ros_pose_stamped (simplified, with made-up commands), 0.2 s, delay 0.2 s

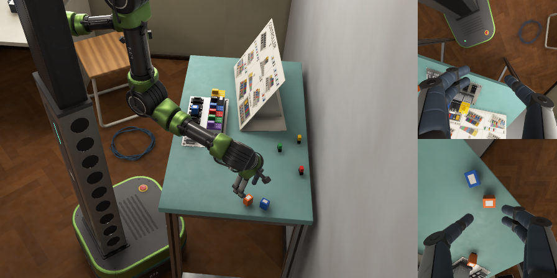R 289 -521 83, 0 1 -100, -98 -21 0, 50, tips 0 -34 145, 12 33 147, -12 33 147. L 258 153 200, 2 -7 -100, 40 91 -5, 61, tips 0 39 146, 12 -39 147, -12 -39 147. Base. Camera -328 -1217 1303, 37 57 -73, 84 -54 1
right_pose: {position: {x: 0.2892, y: -0.5207, z: 0.0830}, orientation: {x: -0.778, y: 0.628, z: 0.005, w: 0.006}}
right_gripper: {position: 0.0495}
right_thumb: {thumb_x: 0.0000, thumb_y: -0.0336, thumb_z: 0.1453}
right_index: {index_x: 0.0115, index_y: 0.0330, index_z: 0.1465}
right_middle: {middle_x: -0.0115, middle_y: 0.0331, middle_z: 0.1469}
left_pose: {position: {x: 0.2576, y: 0.1528, z: 0.1998}, orientation: {x: 0.206, y: 0.978, z: -0.032, w: 0.018}}
left_gripper: {position: 0.0606}
left_thumb: {thumb_x: 0.0000, thumb_y: 0.0392, thumb_z: 0.1455}
left_index: {index_x: 0.0115, index_y: -0.0385, index_z: 0.1467}
left_middle: {middle_x: -0.0115, middle_y: -0.0386, middle_z: 0.1470}
base: {forward: 0.0000, left: 0.0000, turn_left: 0.000}

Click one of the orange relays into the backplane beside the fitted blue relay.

right_pose: {position: {x: 0.2872, y: -0.5345, z: 0.0757}, orientation: {x: -0.758, y: 0.652, z: 0.003, w: 0.001}}
right_gripper: {position: 0.0499}
right_thumb: {thumb_x: 0.0000, thumb_y: -0.0338, thumb_z: 0.1453}
right_index: {index_x: 0.0115, index_y: 0.0331, index_z: 0.1464}
right_middle: {middle_x: -0.0115, middle_y: 0.0332, middle_z: 0.1468}
left_pose: {position: {x: 0.2576, y: 0.1529, z: 0.1997}, orientation: {x: 0.206, y: 0.978, z: -0.032, w: 0.018}}
left_gripper: {position: 0.0608}
left_thumb: {thumb_x: 0.0000, thumb_y: 0.0393, thumb_z: 0.1455}
left_index: {index_x: 0.0115, index_y: -0.0384, index_z: 0.1467}
left_middle: {middle_x: -0.0115, middle_y: -0.0387, middle_z: 0.1470}
base: {forward: 0.0000, left: -0.0001, turn_left: 0.000}
